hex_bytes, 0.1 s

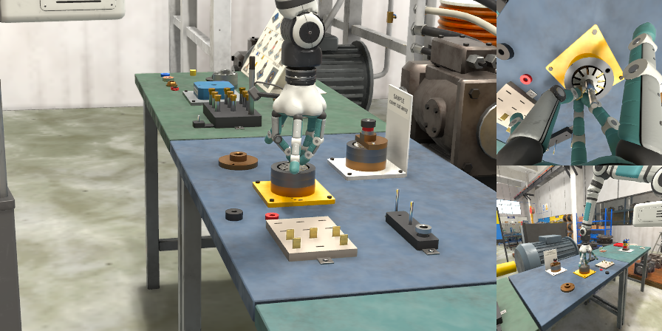R 107 455 1578, 0 100 0, 98 0 20, 3, tips 0 -9 146, 106 -35 135, 7 7 147, -7 7 147, -107 -35 134. Base. Camera 542, 1 29 96, 100 -2 0

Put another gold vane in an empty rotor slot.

80080282D800800800FFF800800800800800800800800800800800800800800800800800800
